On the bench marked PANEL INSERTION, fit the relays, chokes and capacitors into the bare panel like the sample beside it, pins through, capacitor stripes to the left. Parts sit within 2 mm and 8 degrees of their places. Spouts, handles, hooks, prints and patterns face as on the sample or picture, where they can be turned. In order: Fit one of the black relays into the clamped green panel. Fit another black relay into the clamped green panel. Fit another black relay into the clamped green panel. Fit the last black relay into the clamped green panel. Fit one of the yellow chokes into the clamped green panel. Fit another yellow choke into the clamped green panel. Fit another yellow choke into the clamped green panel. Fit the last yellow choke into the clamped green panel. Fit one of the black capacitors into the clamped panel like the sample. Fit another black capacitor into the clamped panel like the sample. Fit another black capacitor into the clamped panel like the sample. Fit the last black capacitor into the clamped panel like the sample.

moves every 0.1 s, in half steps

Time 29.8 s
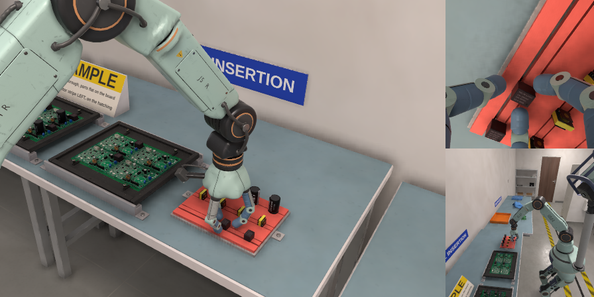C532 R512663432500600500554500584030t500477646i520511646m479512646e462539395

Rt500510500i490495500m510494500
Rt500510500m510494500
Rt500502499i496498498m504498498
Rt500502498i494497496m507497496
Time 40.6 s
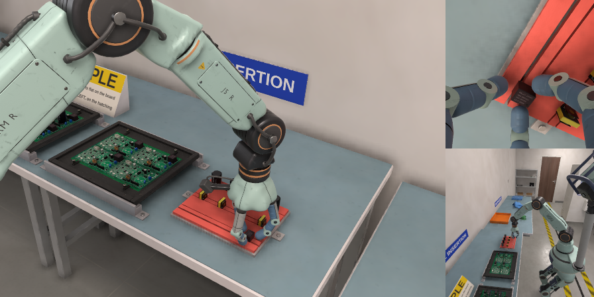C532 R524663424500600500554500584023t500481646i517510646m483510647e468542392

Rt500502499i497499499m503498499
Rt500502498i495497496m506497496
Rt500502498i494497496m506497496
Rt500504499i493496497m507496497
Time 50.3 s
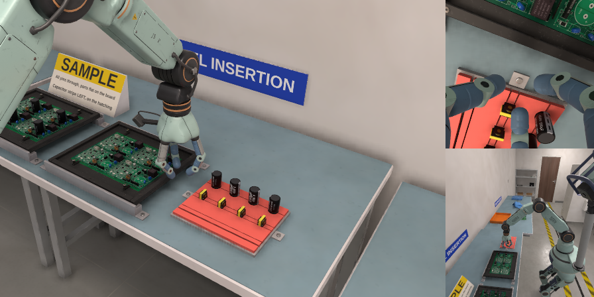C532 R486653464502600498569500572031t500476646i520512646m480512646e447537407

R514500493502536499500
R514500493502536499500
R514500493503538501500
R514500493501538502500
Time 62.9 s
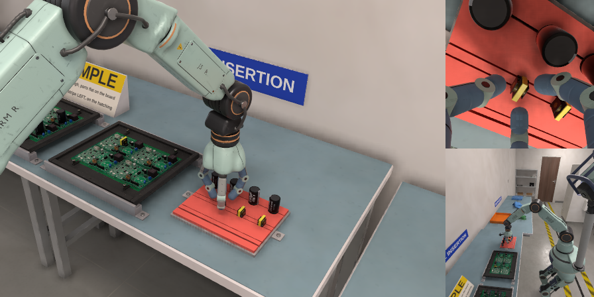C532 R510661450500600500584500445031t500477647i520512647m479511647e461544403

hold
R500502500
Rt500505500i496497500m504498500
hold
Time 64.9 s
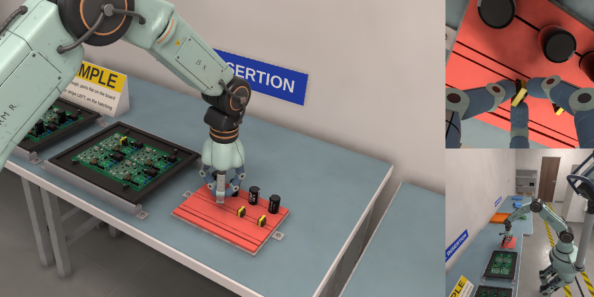C532 R509657451500600500584500445014t500487646i514507647m486508646e459542402

R443462531
R423480541
R415494546
R417498547
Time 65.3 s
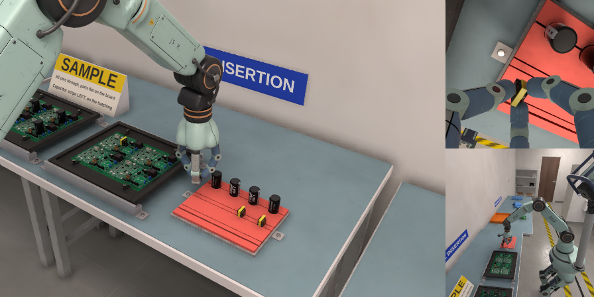C532 R494652459501600500584500445014t500487646i514507647m486508646e450537404

R417500546
R415500546
R415500546
R413500547
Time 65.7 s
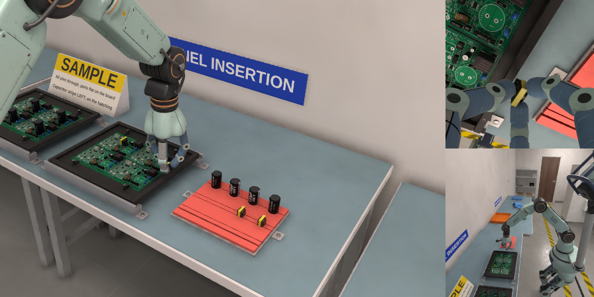C532 R475652469501600500584499445014t500487646i514507647m486508646e442536408

R415500546i487494493m513494493
R417500546
R415500546
R415500546
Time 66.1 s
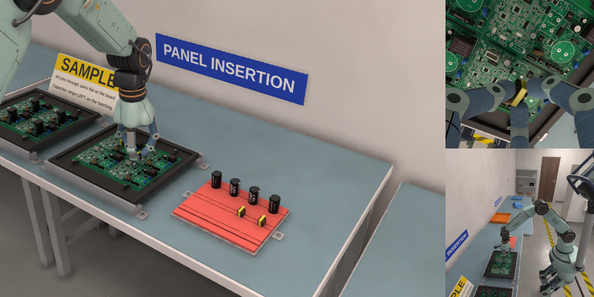C532 R457652479501600500584499445014t500487646i514507647m486508646e434537413

R415502546
R418504545
R429512539
R445520529
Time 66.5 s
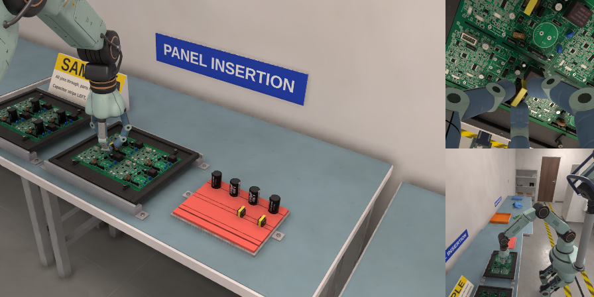C532 R439653489501600500584499445014t500487646i514507647m486508646e427540419

R468522518
R488520509
R496512501
hold
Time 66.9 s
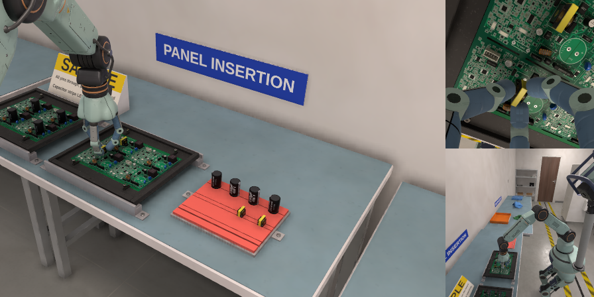C532 R434657491500600500584499445014t500487646i514507647m486508646e425543422

hold
hold
R500506500
R500510500
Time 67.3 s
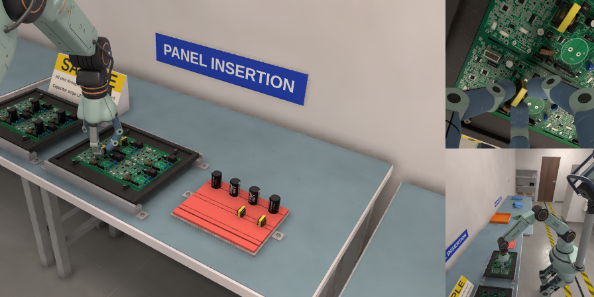C532 R434658491500600500584500445014t500487646i514507647m486508646e425543422

R500510500499500498500
R500506500
R500504500
R502502499
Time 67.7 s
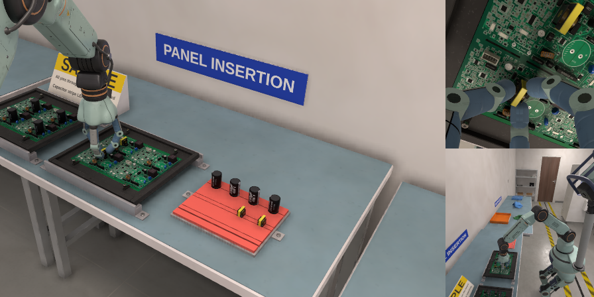C532 R434659491501600500584499445014t500487646i514507647m486508646e425544422

Ri486494493m514495493
R501500502
R499500503
R498500501
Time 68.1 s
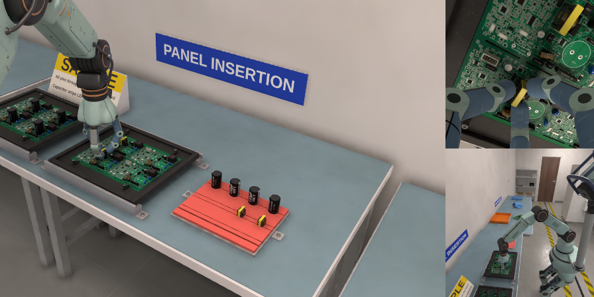C532 R434659491501600500584499445014t500487646i514508647m486508646e425544422

R497500499
R499500498
hold
R502502499
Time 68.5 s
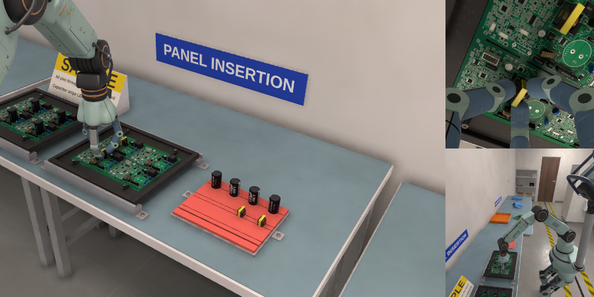C532 R434659491501600500584499445014t500487646i514508647m487508646e425544422

hold
hold
hold
R500502500
Rt500506497i489496495m510496495
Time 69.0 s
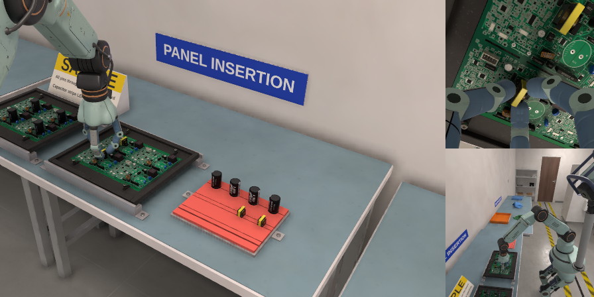C532 R434659491501600500584499445014t500487646i514508647m486508646e425544423

R500502500t500502499i496498498m504499498
Rt500499500i501500500m499501500
Rt500497500i503501500m497502500
Rt500495500i504502500m496502500
Rt500494500i504503500m496502500
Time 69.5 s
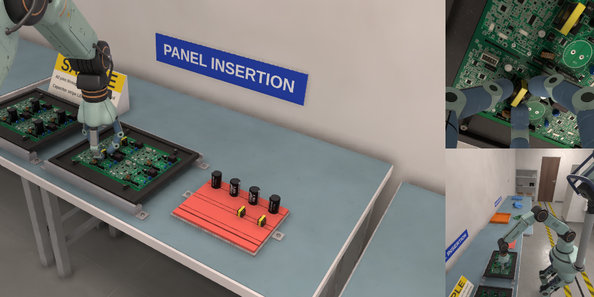C532 R434660491501600500584499445020t500483646i516509647m484510647e425544423

Rm498501500
Ri501501500
hold
hold
R500484500
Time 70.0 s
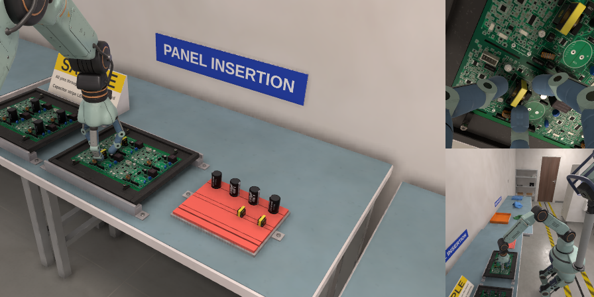C532 R434660491501600500584499445027t500479646i519511647m482511647e425544423

R506470498t500498501i501501500m498501500
R528466483
R553472470t500498500
R575484460
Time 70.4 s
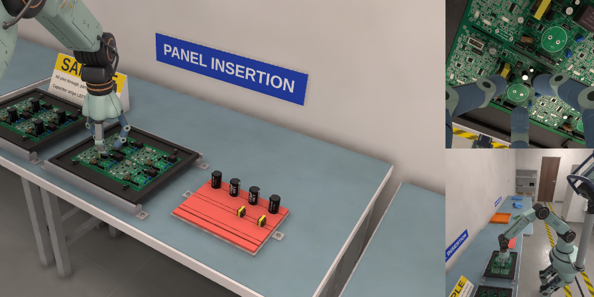C532 R440653488501600500584499445030t500477647i520512647m480512647e427540418

R589496452
R594500448
R594500448
R593500447
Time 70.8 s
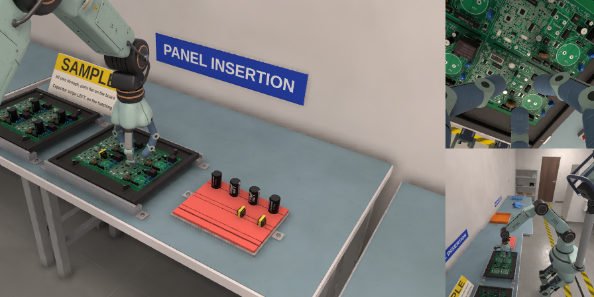C532 R460653477501600500584499445030t500477646i520512647m480512647e436537412

R594500448
R594500448500498500500
R594500448
R593500447
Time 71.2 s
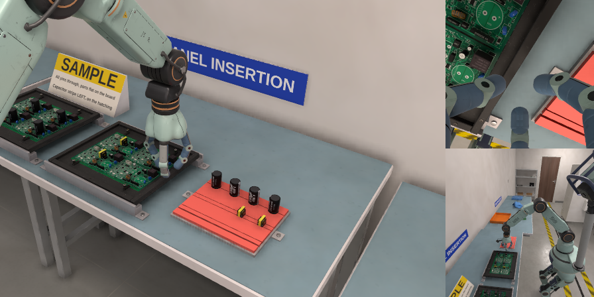C532 R481653465500600500584500446030t500477646i520512647m480512647e445536407

R593500447
R592500449
R590500450
R592500449
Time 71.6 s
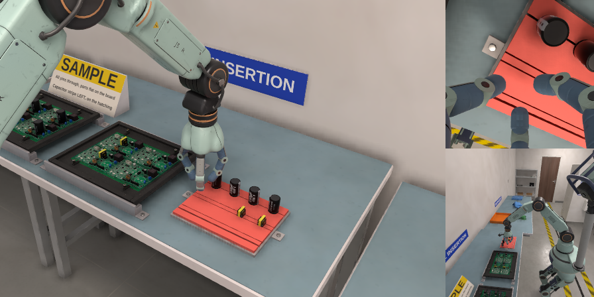C532 R501653454500600500584500446030t500477646i520512647m480512647e454538402

R592502449
R582508455
R563516464
R539520477
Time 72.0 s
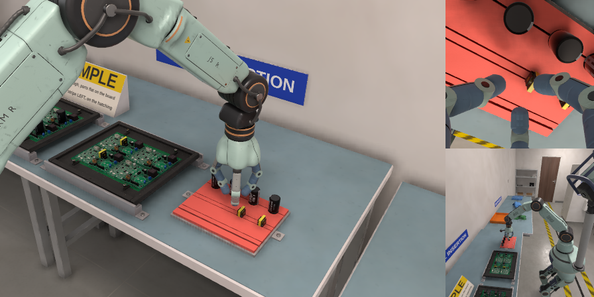C532 R519654444500600500584500446030t500477646i520512647m480512647e463542399

R519520489
R508514497500500500500
R502506499
hold
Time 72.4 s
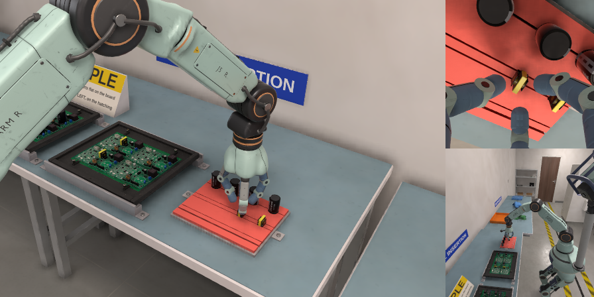C532 R521657443500600500584500446030t500477646i520512647m480512647e465545399

hold
R498514501
R500526500
R501526502
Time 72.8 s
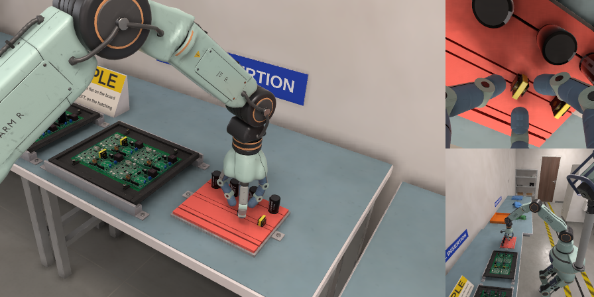C532 R521661443500600500584500446030t500477646i520512647m480512647e466546400

R500518500
R500510500
R500502500
hold
Rt500504500i495497500m504497500
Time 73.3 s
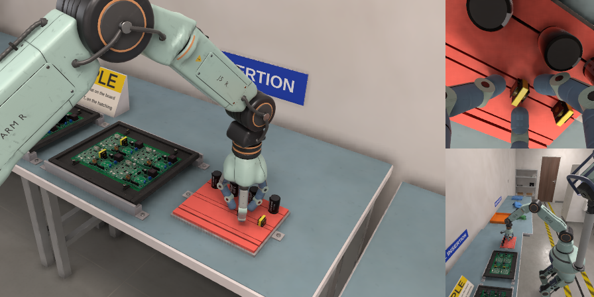C532 R521663443500600500584500446030t500477646i520512647m480512647e467547400

hold
Rt500504500i495497499m504497500
Rt500504500i495497499m505498500
Rt500504500i495497500m505498500
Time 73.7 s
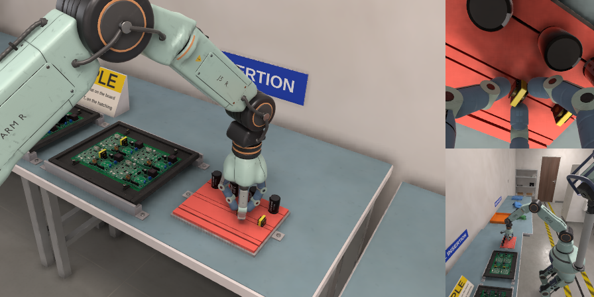C532 R521663443500600500584500446019t500482646i514508647m485509647e467547400

Rt500504500m505498500
Rt500504500i500500499m500500499
Rt500501499i496498498m504498498
Rt500504498i491495496m509495496
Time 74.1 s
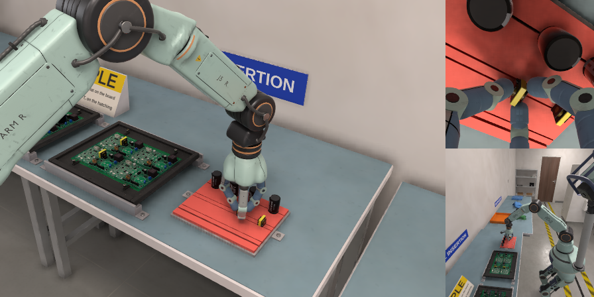C532 R521662443500600500584500446016t500484646i514508647m485508647e467547400

Rt500507496i486492493m513493493
Rt500509495i485492492m514493492
Rm514494493
Rt500509496
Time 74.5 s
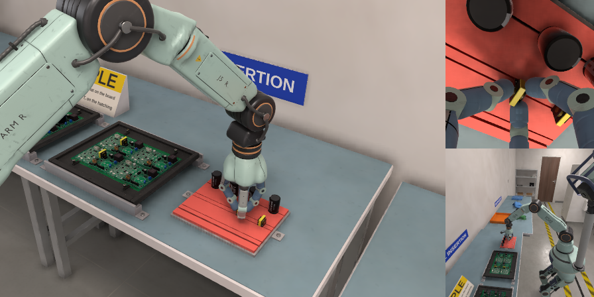C532 R521663443500600500584500446014t500485646i513507647m487507646e467547400

Rt500505498i490496495m509496496
hold
R500498500t500506498
R500486500
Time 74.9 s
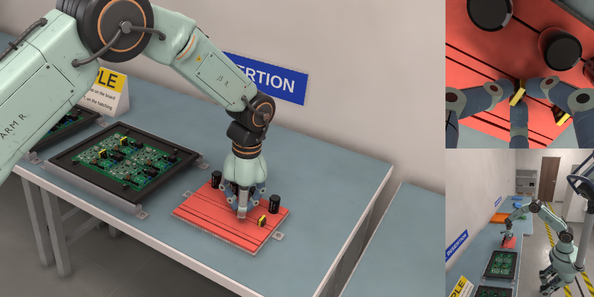C532 R521662443500600500584500446014t500485646i513507647m486507647e467547400

R499472503
R487458511
R471452526498500501500
R448462549
